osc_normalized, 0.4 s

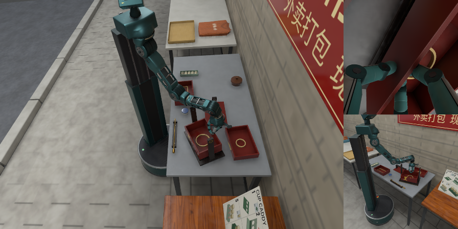R 542 125 912, -5 -28 -96, -27 -92 28, 2, tips 0 -16 150, 5 3 151, -5 3 151. Base. Camera 1144 -520 2121, -57 33 -75, 60 80 -10

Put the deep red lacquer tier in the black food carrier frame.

[0.015, 0.006, -0.046, 0.002, 0.003, -0.028, 0.46, 0.000, 0.000, 0.000, 0.000, 0.000, 0.000, 0.000, 0.000, 0.000, 0.000, 0.000, 0.000]
